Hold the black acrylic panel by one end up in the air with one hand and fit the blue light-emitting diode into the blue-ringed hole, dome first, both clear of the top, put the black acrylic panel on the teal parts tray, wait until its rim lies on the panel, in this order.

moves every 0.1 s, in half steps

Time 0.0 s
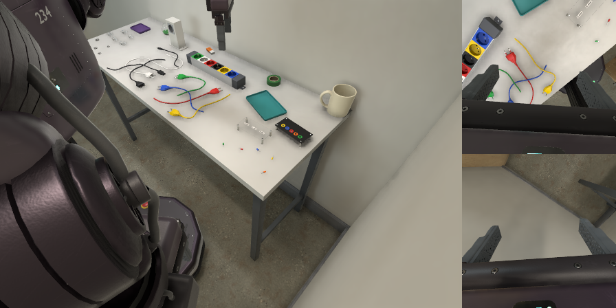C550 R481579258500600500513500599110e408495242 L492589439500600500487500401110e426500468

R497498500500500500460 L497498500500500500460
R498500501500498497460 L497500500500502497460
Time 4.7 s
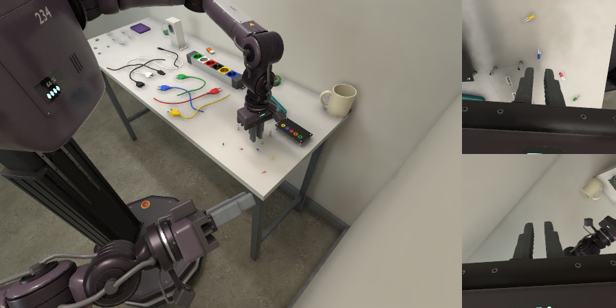C550 R505590299586504551464576554015e371593246 L515644384500600500415500447014e475554442

hold
hold
L500504500
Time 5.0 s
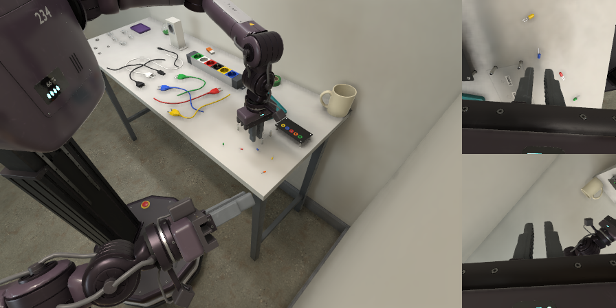C550 R505590299586504552464576554015e371593246 L514644384500600500415500447014e475554442

L500512500e505496491
L499522498e505492491
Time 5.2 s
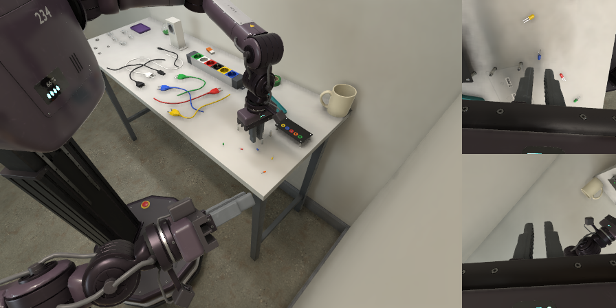C550 R505590299586504551464576554015e371593246 L515645384500600500415500447014e475554442

L500528500e506500488
L500532500
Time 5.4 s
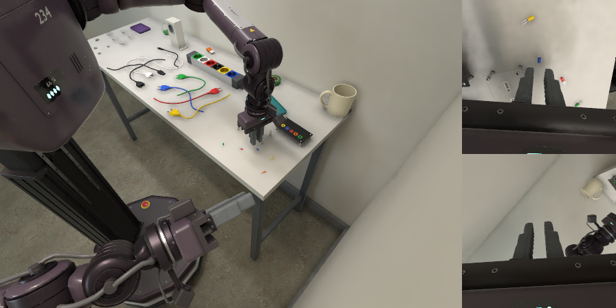C550 R505590299586504551464576554015e371593246 L515649384500600500415500447014e476554440

L500532500498500501500
L500524500
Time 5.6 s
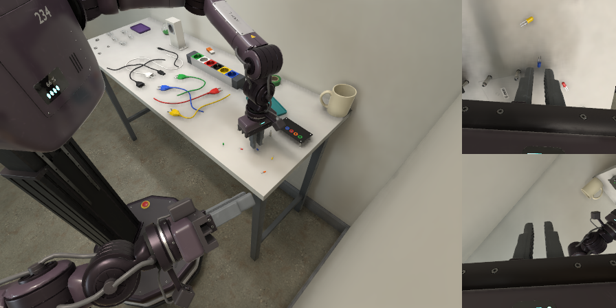C550 R505590299586504551464576554015e371593246 L515652383500600500415500447014e476556439

L500518500
L498510501
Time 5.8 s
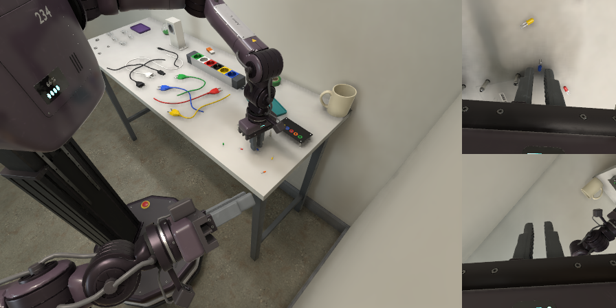C550 R505590299586504551464576554015e371593246 L515654383499600500415499447014e476557439

L498504501
L497502500
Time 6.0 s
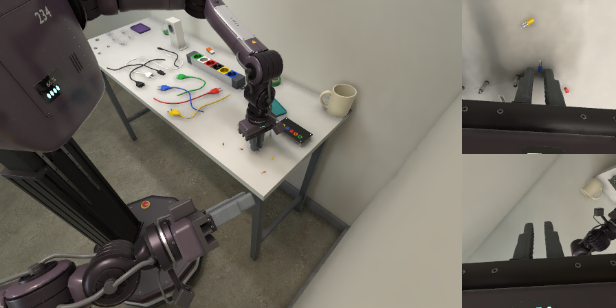C550 R505590299586504551464576554015e371593246 L515655383499600500415499447014e476557439

hold
hold
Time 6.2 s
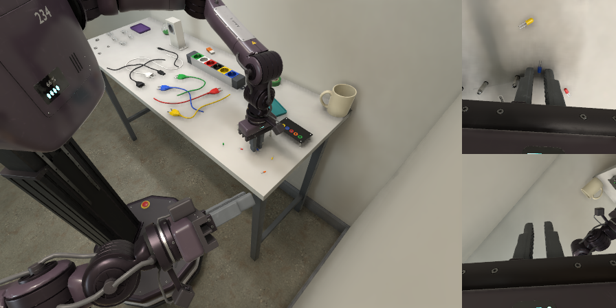C550 R505590299586504551464576554015e371593246 L515656383499600500415499447014e476557439

L498498501
L498498501500500500495
hold
L498498501500500500495
hold
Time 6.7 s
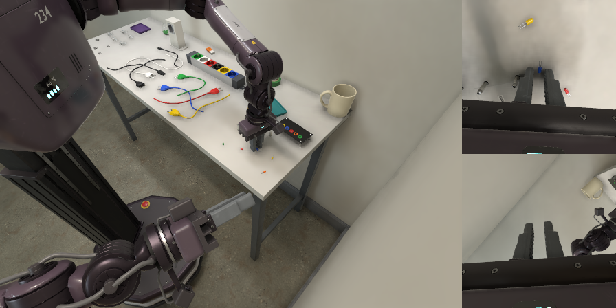C550 R505590299586504551464576554015e371593246 L515655383499600500415499447012e476557439

hold
L498498501499500498497
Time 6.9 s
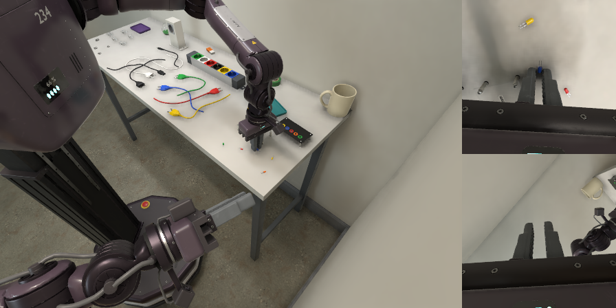C550 R505590299586504551464576554015e371593246 L515655383499600500415499447004e476557439

hold
L498500501500500500497
